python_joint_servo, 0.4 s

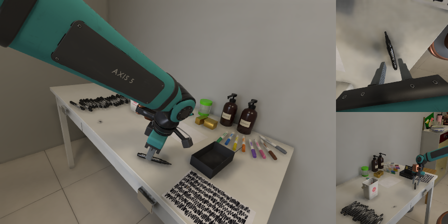R joints 43 -7 127 23 60 -128, 462 -268 37, 25 23 -94, -94 30 -17, 34. Camera 22 -279 387, 91 -6 -40, -1 -99 11
arm.servo_j([0.746, -0.123, 2.221, 0.401, 1.051, -2.238])
arm.gripper.move(0.034)

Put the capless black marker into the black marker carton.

arm.servo_j([0.744, -0.112, 2.246, 0.411, 1.015, -2.252])
